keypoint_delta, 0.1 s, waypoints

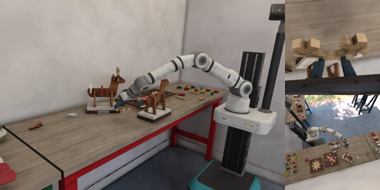R -125 407 1228, -60 73 31, -57 -12 -82, 37. Base. Camera 490, 1 26 97, 100 -5 0

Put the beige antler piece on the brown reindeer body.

R514459526498516449535519513 B500500500
